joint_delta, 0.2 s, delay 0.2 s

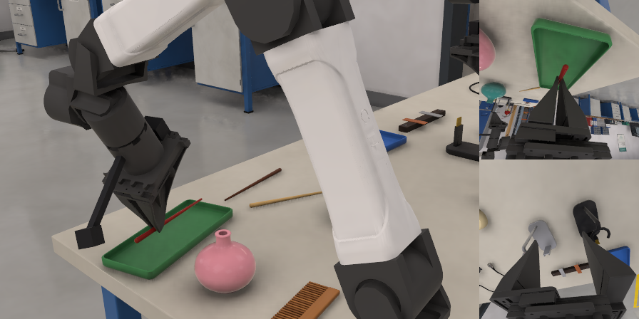R joints 1 27 73 83 91 0, 398 -295 916, -4 -2 -100, -2 100 -2, 75. L joints -21 23 96 56 58 -82, 435 385 841, 26 -48 -84, 88 47 1, 4. Camera -254 651 1206, 81 -47 -36, -52 -85 -5

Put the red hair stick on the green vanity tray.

L496518490498489501496
